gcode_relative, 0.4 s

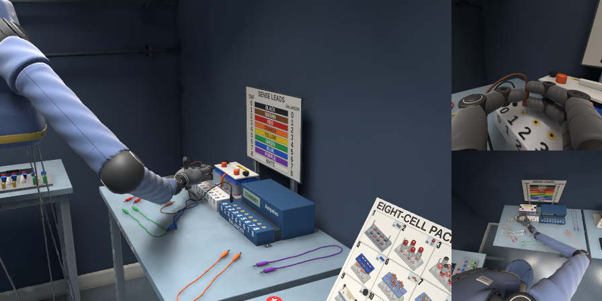R 780 -36 103, 72 69 -5, 69 -72 1, 2, tips 0 -14 159, 15 9 161, -15 11 161. Base. Camera 89 -1854 690, 39 89 -25, 91 -41 -2

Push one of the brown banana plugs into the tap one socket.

G91 G1 X3.7 Y4.2 Z-6.0 A0.0 B0.0 C0.0 S0.0
